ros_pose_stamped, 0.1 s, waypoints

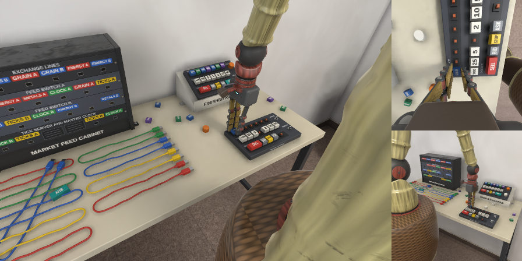R 502 -64 50, 1 1 -100, -97 -24 -1, 21. Base. Camera -57 274 570, 72 -24 -65, -29 -96 3
pose: {position: {x: 0.5016, y: -0.0636, z: 0.0504}, orientation: {x: -0.786, y: 0.618, z: 0.000, w: 0.004}}
gripper: {position: 0.0214}
base: {forward: 0.0000, left: 0.0000, turn_left: 0.000}

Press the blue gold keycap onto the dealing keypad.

pose: {position: {x: 0.4988, y: -0.0633, z: 0.0384}, orientation: {x: -0.789, y: 0.614, z: 0.002, w: 0.000}}
gripper: {position: 0.0159}
base: {forward: 0.0003, left: -0.0007, turn_left: 0.001}
